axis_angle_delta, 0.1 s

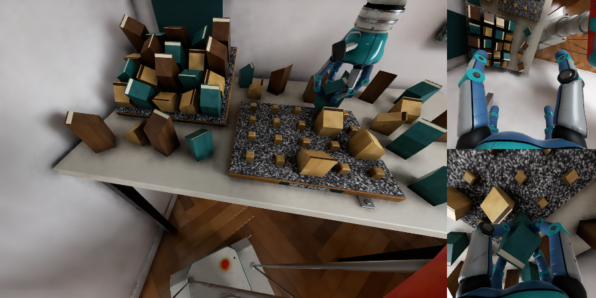R 362 -413 89, 1 -1 -100, 84 -54 1, 37, tips 0 -25 122, 25 0 122, 0 26 122, -26 0 122. L 448 14 515, 0 0 -100, -89 -45 0, 126, tips 0 73 123, 73 0 123, 0 -73 123, -73 0 123. Base. Head -23 50. Camera 147 -30 282, 59 -25 -77, -39 -92 0

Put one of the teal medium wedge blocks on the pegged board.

right position: 0.0 -0.1 -0.5; rotation: 0.63 0.30 0.72 1.0; gripper: 2.3; thumb: 0.0 2.3 -1.2; index: -3.4 0.0 -2.0; middle: 0.0 -3.3 -2.0; ring: 3.4 0.0 -2.0
left position: 0.0 0.0 0.0; rotation: 0.15 0.28 0.95 0.1
base: 0.0 0.0 0.0
head: 0.1 -0.1
